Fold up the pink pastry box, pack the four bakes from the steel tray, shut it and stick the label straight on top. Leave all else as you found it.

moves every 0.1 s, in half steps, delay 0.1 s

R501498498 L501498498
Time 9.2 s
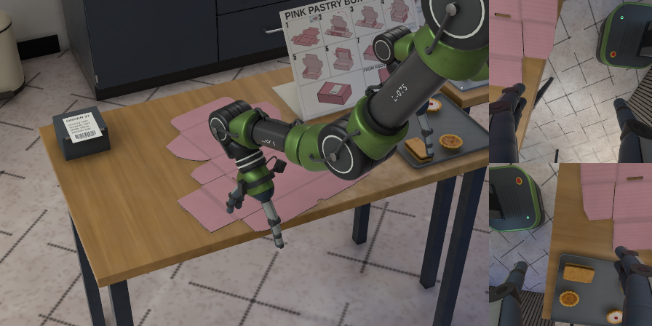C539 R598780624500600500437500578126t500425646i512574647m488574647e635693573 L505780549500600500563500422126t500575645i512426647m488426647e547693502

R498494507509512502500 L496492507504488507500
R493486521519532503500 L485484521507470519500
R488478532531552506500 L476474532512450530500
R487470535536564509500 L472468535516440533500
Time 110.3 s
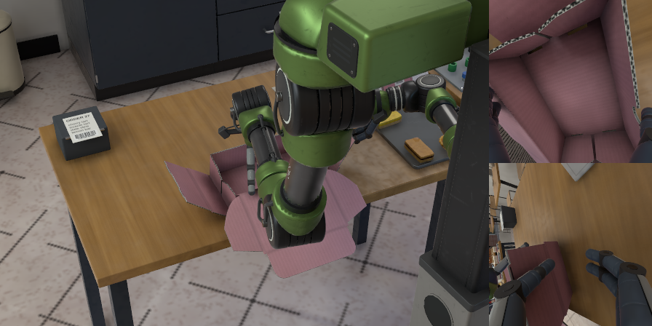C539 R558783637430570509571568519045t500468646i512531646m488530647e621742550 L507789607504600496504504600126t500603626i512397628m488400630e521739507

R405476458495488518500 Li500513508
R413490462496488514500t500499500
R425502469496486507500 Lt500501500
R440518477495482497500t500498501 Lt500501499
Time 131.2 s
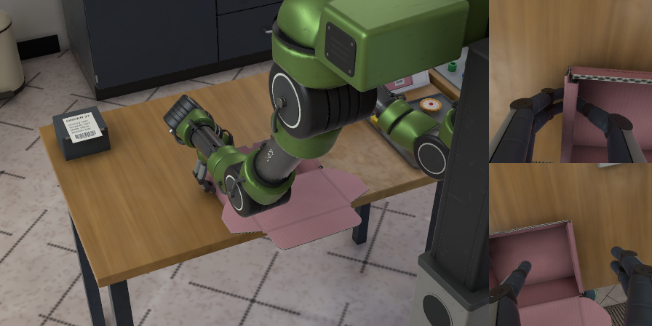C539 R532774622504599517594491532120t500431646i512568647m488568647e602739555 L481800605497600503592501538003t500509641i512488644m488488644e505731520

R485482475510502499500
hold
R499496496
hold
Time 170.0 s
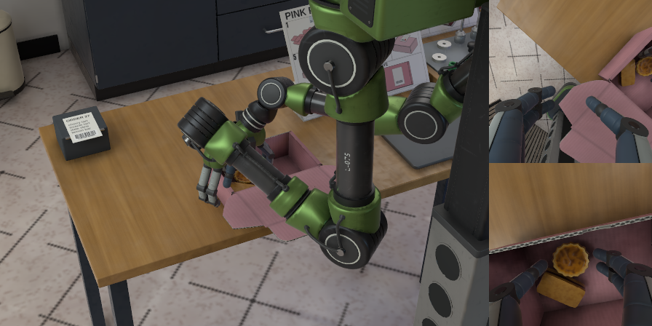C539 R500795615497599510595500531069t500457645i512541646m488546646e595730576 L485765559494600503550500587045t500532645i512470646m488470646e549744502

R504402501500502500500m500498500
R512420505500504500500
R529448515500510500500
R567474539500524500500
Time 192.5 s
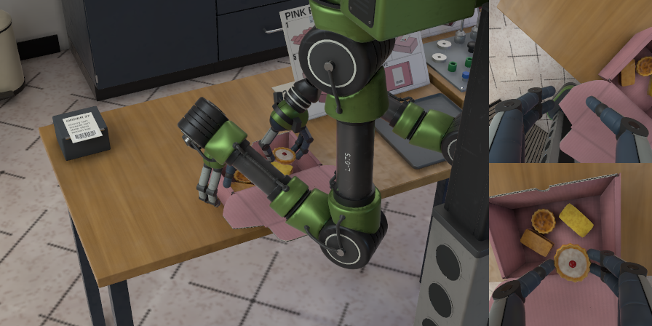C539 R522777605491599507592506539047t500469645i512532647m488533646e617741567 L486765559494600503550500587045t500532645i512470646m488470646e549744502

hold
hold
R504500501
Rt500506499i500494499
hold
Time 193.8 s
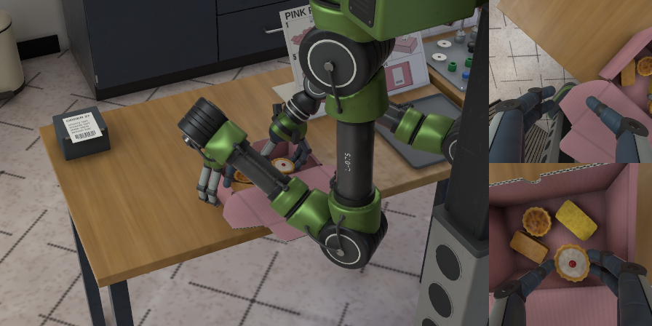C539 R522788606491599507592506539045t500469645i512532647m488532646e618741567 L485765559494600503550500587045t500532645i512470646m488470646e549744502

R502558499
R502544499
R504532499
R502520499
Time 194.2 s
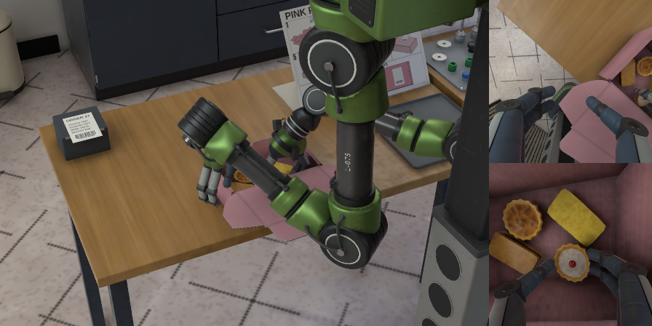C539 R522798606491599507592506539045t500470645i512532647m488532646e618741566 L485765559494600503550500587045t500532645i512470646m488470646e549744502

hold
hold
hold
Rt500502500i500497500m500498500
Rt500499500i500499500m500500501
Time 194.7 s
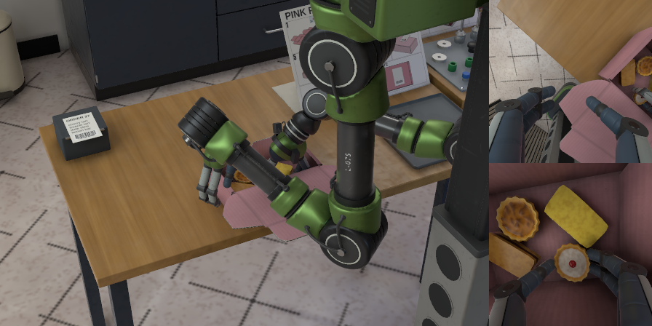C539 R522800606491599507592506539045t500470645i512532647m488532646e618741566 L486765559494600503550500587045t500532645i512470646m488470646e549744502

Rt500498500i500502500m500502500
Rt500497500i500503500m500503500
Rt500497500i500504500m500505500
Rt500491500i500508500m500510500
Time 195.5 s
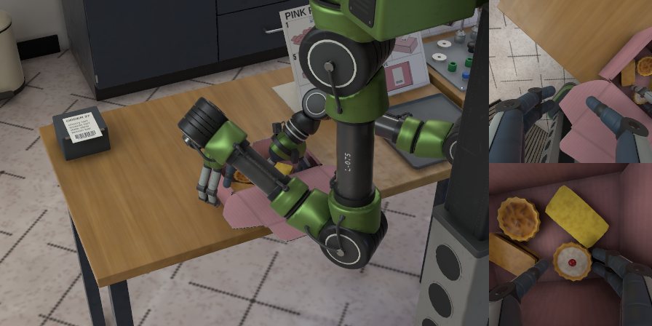C539 R521799606491599507592506539065t500459645i512541647m488541646e618741566 L485765559494600503550500587045t500532645i512470646m488470646e549744502

hold
Rm500507500
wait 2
R504494499m500504501
R504482499
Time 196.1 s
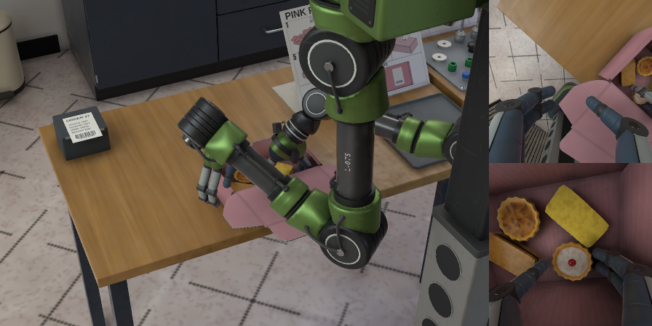C539 R522799606491599507592506539068t500458645i512541647m488545646e618741566 L485765559494600503550500587045t500532645i512470646m488470646e549744502

R502464499m500502501
R500444500m500495500
R501428498m500493500 L505498505502502499500
R501414498m500493500 L510498514503504497500
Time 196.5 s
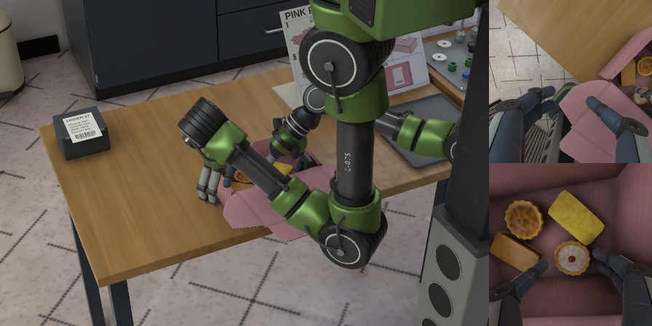C539 R522795606490599507592506539069t500458645i512541647m488548647e618741566 L486765559494600503550500587045t500532645i512470646m488470646e549744502

R502410499 L514496529505508496500
R502416501 L521496544507510494500
R515428508 L527494559510514491500
R535442519499502502500 L534494569511518489500
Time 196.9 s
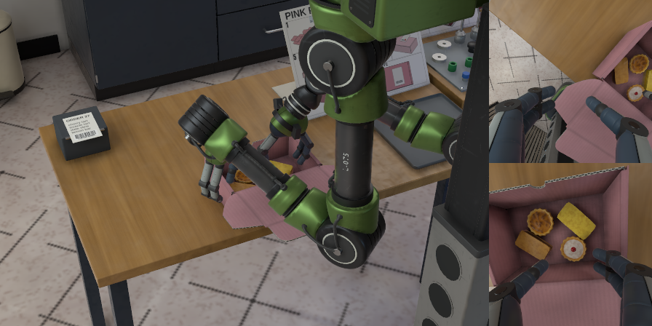C539 R522780606490599507592506539066t500458645i512541647m488542647e617741567 L487765563496600506553497585045t500532645i512470646m488470646e547744503

R565454538496504507500 L537492581513520488500
R592462555493506512500 L541492586515522487500
R618464573492508517500 L542492592517522485500
R638468584490508517500 L543492594517524485500
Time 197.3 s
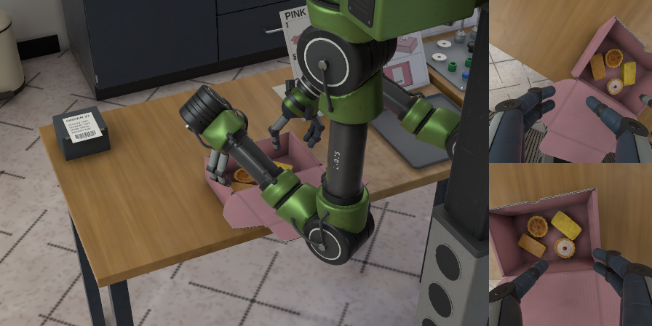C539 R530771611487599506592510538066t500458645i512541647m488541647e622742567 L493764577504599513561488578045t500532645i512470646m488470646e542745506

R651470593491510519500 L543492594517524485500
R656474596491510519500 L540494591517524485500
R653476594491510519500 L538494585515522486500
R646480590490510517500 L535494580515520487500
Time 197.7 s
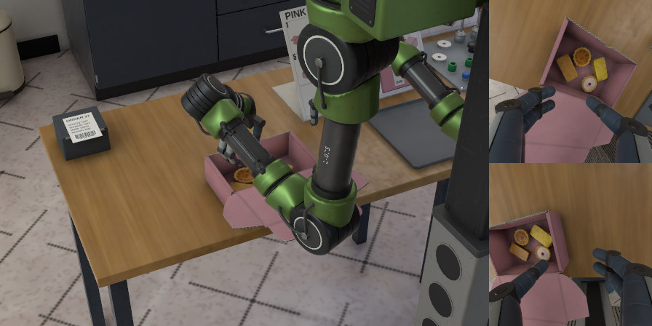C539 R554766627475597501592523532066t500458645i512541647m488541647e632744565 L500763593515597520570475567045t500532645i512470646m488470646e535745512

R630482580492508515500 L532494568512516490500
R611484569493506512500 L526494557512514490500
R580488548496504509500 L520496540
R545492527 L510496522505506496500
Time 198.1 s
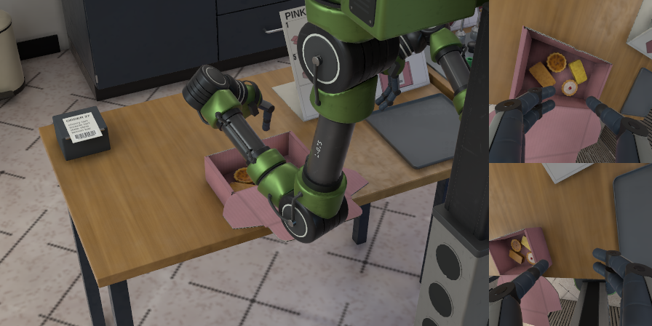C539 R577763641465594498590534526066t500458645i512541647m488541647e636744568 L506762606523594525575466557045t500532645i512470646m488470646e531744518

hold
hold
hold
hold
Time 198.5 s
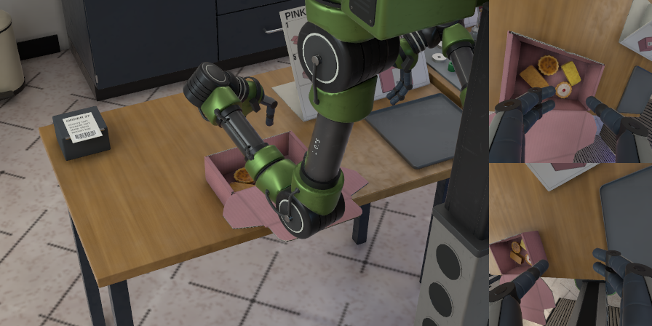C539 R582762645463593497590537524066t500458645i512541647m488541647e637743570 L507762609526593526576464554045t500532645i512470646m488470646e530743520

hold
L499500498
R499500498
L499500498
hold
R499498498
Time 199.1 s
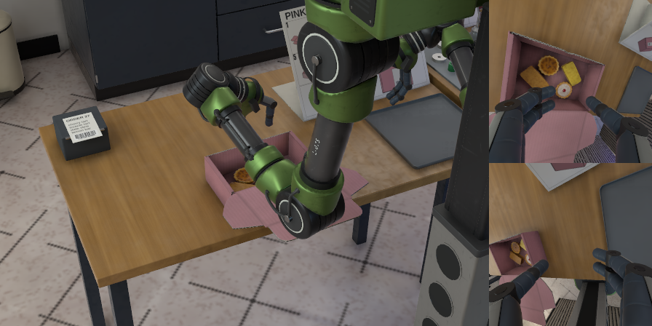C539 R582762645463593497590536524066t500458645i512541647m488541647e636743570 L507762609526593526576464554045t500532645i512470646m488470646e530743520

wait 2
B498502500
B491509500
B481519500
B471528500
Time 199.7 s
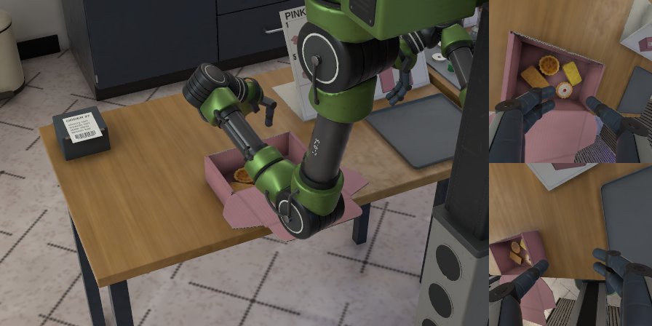C539 R582762644463593497590536524066t500458645i512541647m488541647e636743569 L507762608525593526576464554045t500532645i512470646m488470646e529743518

B462536499
B456542499
L499498496 B453545499
B454545500
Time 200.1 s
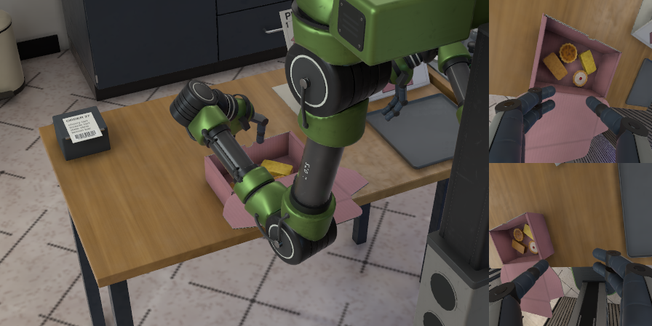C539 R575762624463593497590536524066t500458645i512541647m488541647e630743549 L501762589526593526576464554045t500532645i512470646m488470646e523743499

B456543500
B460538500
B467532499
B476523499
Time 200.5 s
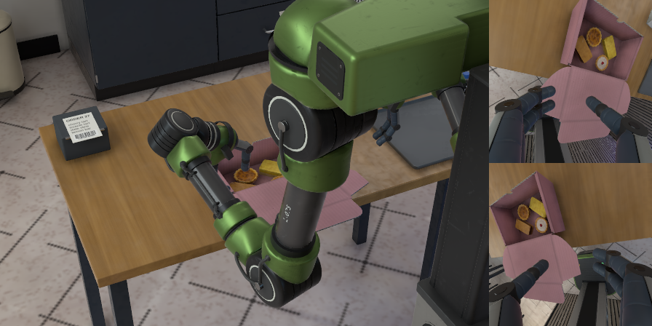C539 R567762600463593498590536524066t500458645i512541647m488541647e622743526 L492762565526593526576464554045t500532645i512470646m488470646e515743476

B486514500
hold
R504504507498500501500
hold
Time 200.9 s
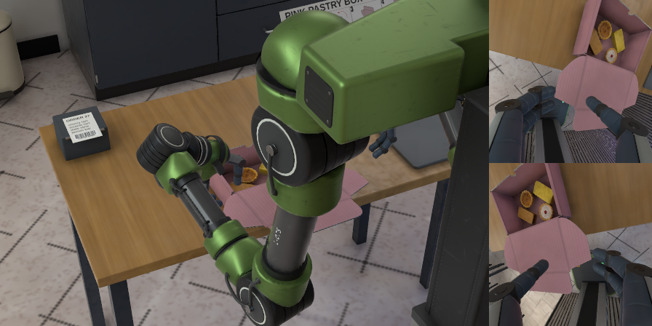C539 R564761590463593498590536524066t500458645i512541647m488541647e618743517 L489762555526593527576463554045t500532645i512470646m488470646e512743467

hold
hold
hold
hold
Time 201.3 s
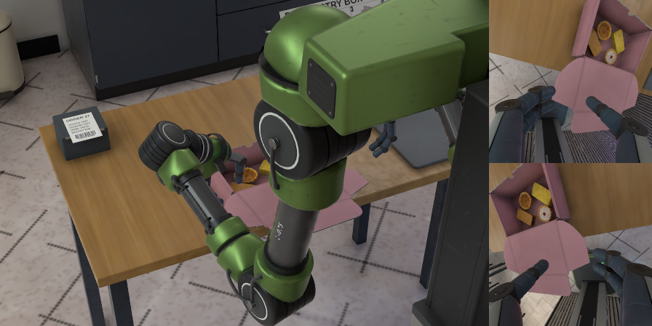C539 R564762592463593497590536524066t500458645i512541647m488541647e618743517 L489762557526593526576464554045t500532645i512470646m488470646e512743467

hold
hold
hold
R501498498
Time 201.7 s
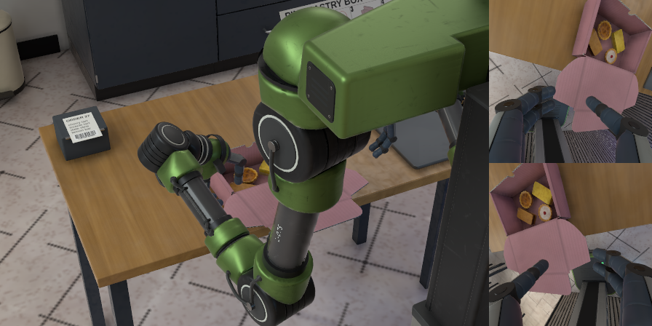C539 R564762592463593497590536524066t500458645i512541647m488541647e618743517 L489762556526593526576464554045t500532645i512470646m488470646e512743467

hold
R501500498t500503500i500497500m500497500 L501500498
R502512499499500502500t500505500i500490500m500489500 L501512498501500498500
R506528498499502504500t500505500i500490500 L501528498503500495500
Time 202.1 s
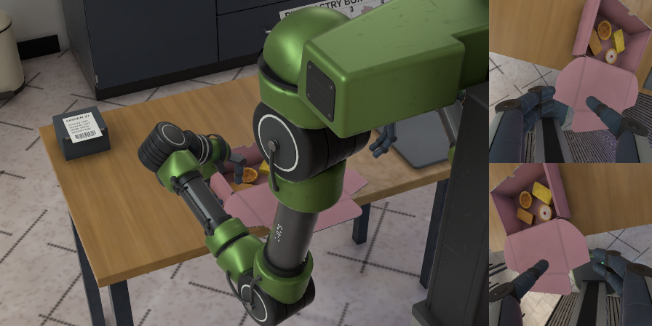C539 R564762591463593497590536524065t500459645i512541647m488541647e618743517 L489762556526593526576464554045t500532645i512470646m488470646e512743467

R508544498498502507500t500505500i500495500m500495500 L501542498505500495500
R509554495498502507500t500505500i500496500m500497499 L501552496505500495500
R507560496t500505500 L503560495
R505566495t500505499i500495499m500494499 L505566495501500498500
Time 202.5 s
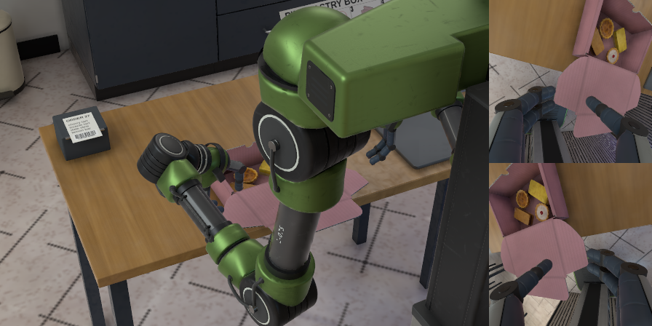C539 R565768592460592496589539523051t500465645i512532647m488532647e619744515 L489768556528592528575461553045t500532645i512470646m488470646e513744465

R502566491501500502500t500502500i500499500m500499500 L507566496
R497562488 L511562495
R487544485 L520544498
R474524482501500498500 L531524506
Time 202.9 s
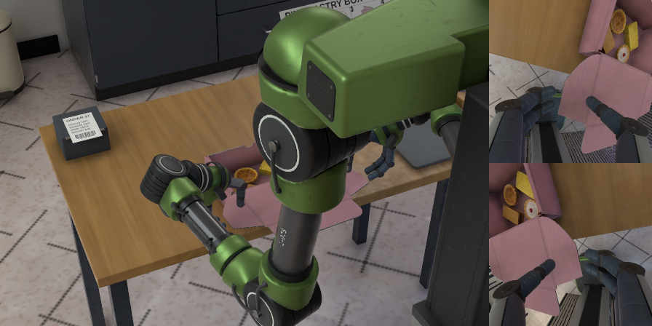C539 R565780591459591496588541522044t500468645i512530647m488529646e620744512 L490779556530591528575459553045t500532645i512470646m488470646e514744464

R465508481 L537508514499500502500
R459500480502500493500 L540500518496500507500
R464494483507498473500 L536494517486502525500
R470484488515494450500 L529484515473506543500
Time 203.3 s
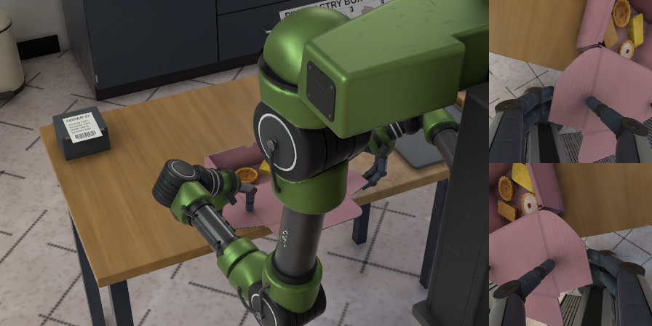C539 R560783588461592496589539523045t500468645i512530647m488530646e620744510 L496783558528592527575461553045t500532645i512470646m488470646e516744462

R474476491522492431500 L523478514461508561500
R475472492524492423500 L521472515457508568500m500501500
R475472492523494427500m500496500 L523472514460506565500t500496499i500505499m500506499
R473472491520494436500t500502500i500497500m500497500 L525472514466506555500t500490498i500509498m500511498
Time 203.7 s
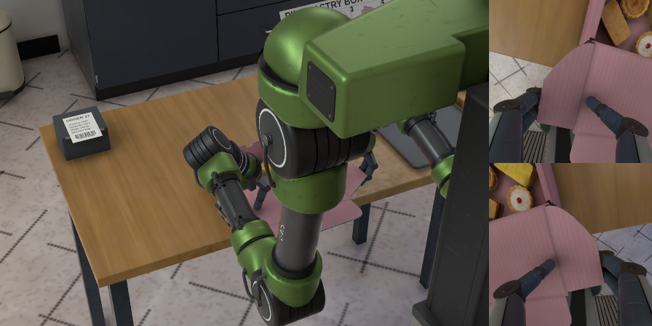C539 R556780586494600506596505529048t500468645i512532647m488534647e616744513 L499781560500600508584496554048t500531645i512467647m488466647e517744468

R472474489515496456500t500506499i500494499m500494499 L527474513475504538500t500485496i500513497m500515497
R471474487508498475500t500499500i500499500m500496500 L529474513485502521500t500504502i500500501m500502501
R471472485499500504500i500499500 L531472514503500495500i500496502
R469472486490504532500t500497501m500497500 L533470516517496472500t500510503i500493502m500495502
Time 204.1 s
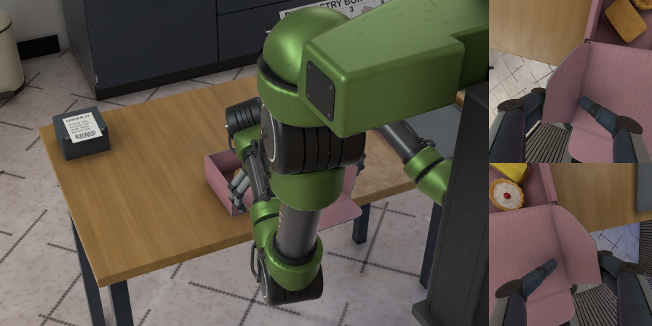C539 R552776585523596515592474530042t500472645i512530647m488532647e608742518 L503776562474596492582526550030t500521643i512475645m488474645e518742476

R469472486483506557500 L531472514532494452500i500495501
R471476485478508571500i500499499 L530476512541492439500i500498500
R475482484476508577500m500496499 L527482507543492432500
R477488486477508579500m500495499 L525488508545492431500i500502499m500504499
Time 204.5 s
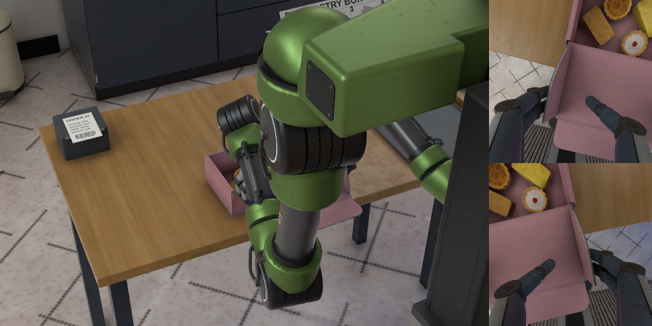C539 R546772583498600507596500529046t500469646i512531647m488533647e611743516 L508772565496600506584500554048t500531646i512467647m488465648e517743473

R482498486477508573500m500494499 L522500506540492437500m500506499
R482506488480508564500m500492499 L520508505536492444500m500507499
R489506491488506547500m500492499 L513506503528494459500i500501500m500508499
R499498496496504530500m500493499 L502496499520496474500m500508499
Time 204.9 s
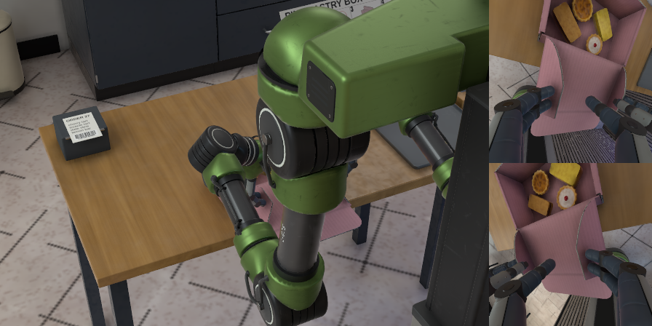C539 R542771580456590495587544522045t500469646i512530646m488532647e618744510 L513771567532590530573457552047t500531646i512469647m488465647e518744464

R519474507504500515500 L483474490514500492500
R538450516510498507500 L462450482513502503500m500505499
R557442526520496505500m500502500 L445442474516504514500m500501500
R566450527531494506500m500504501 L435450468522506521500i500501500m500498500
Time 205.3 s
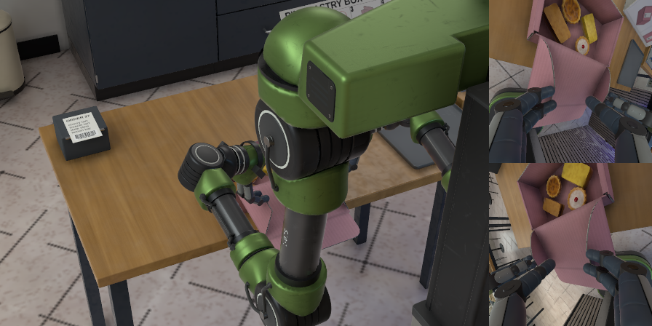C539 R543767581444583495581556521043t500469646i512531646m488526646e619744508 L511767567540583540568444548043t500531646i512469647m488473646e518744461

R577462528546490508500m500505501 L429464462533510530500m500497501
R581472529558488509500 L424474457544512538500
R582486527565486509500 L427486454550514544500m500498500
R577498524569486510500 L434496456553514548500
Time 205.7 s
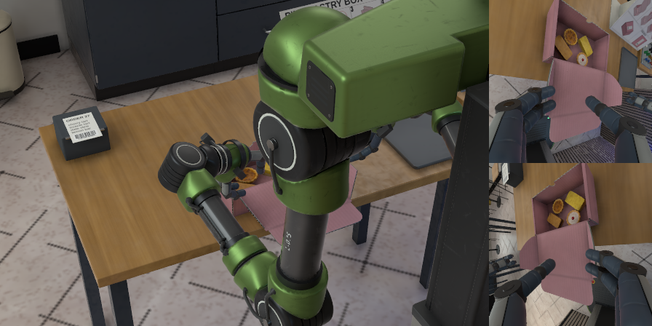C539 R556760587440579512577552537044t500469646i512531646m488530647e621745505 L499760561530580553578448534044t500531646i512469647m488471647e519745458

R570512520571486509500 L443512458555514549500
R564524515576486510500 L447524459558514550500
R553532510577486509500 L457532464558514552500
R542538503579486509500 L469536471558514552500
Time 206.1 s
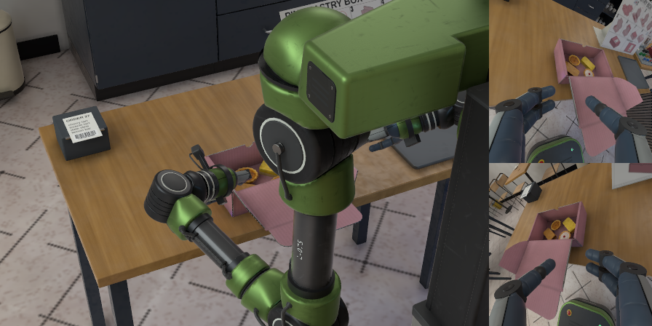C539 R568761592434565537570535562045t500469646i512531646m488530647e622745497 L488761554514565575593465513044t500531646i512469647m488470646e525745451

R526542497579488509500 L483542482557514555500
R516544491579488509500 L494544487557512555500
R508546492579488507500 L499548490557512557500
R506550490581490506500 L505550488557510555500
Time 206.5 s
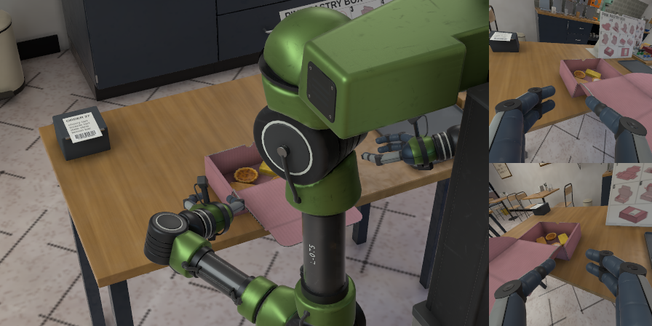C539 R574767592427538556563506578045t500469646i512531646m488530647e621744489 L483767551505538592600494497044t500531646i512469647m488470646e531744447

R505552488578490505500 L507552488557510555500
R504552484576492506500 L511552487554508553500
R500552477574492504500 L518552484551508554500
R496552470571494503500 L526552482548506553500
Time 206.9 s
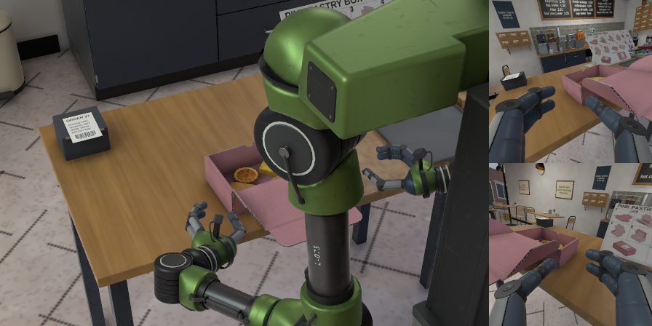C539 R574775591422507562558472576045t500469646i512531646m488530647e621744487 L484775549503507600596527495044t500531646i512469647m488470646e533744446

R493550467565496503500 L530548481543504548500
R493542467554496501500 L529542484539504541500
R495526476535498500500 L520526488524502526500
R498512486518498499500 L511514495512502513500
